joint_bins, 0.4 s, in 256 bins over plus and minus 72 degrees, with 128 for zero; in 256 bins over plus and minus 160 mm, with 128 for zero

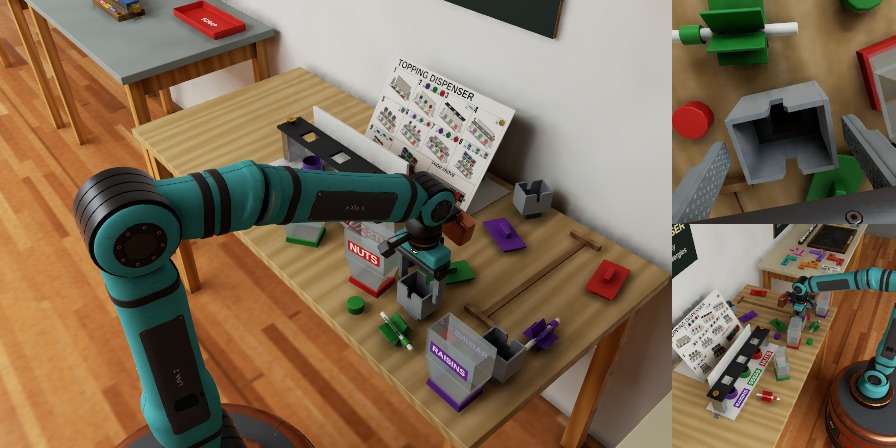R joints 3 -5 120 0 66 -7, 571 -26 86, 0 0 -100, -6 100 0, 90. Base. Camera -52 -683 1000, 41 65 -64, 82 -56 -4

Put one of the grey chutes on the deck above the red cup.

128 128 129 128 126 128 210 128 128 128
